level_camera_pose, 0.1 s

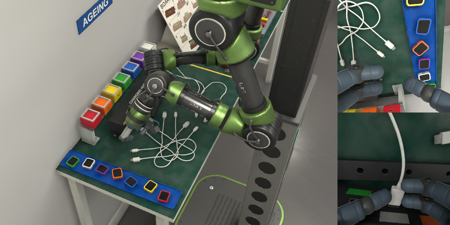R -63 1258 1314, -7 100 -4, -15 -5 -99, 10, tips 0 -11 127, 12 17 129, -12 16 131. L -117 1119 967, -14 98 14, -69 0 -73, 25, tips 0 22 130, 12 -21 131, -12 -21 131. Base. Camera 1292, 0 72 69, 100 0 0
R484814579493600496485495401010t500500500i500500500m500500500 L471780492486598514431500427025t500500500i500500500m500500500 B500500500

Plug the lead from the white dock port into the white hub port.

R484814579494600494486494401023t500488503i500501501m500503499 L471780492485598514431500427025 B499500500
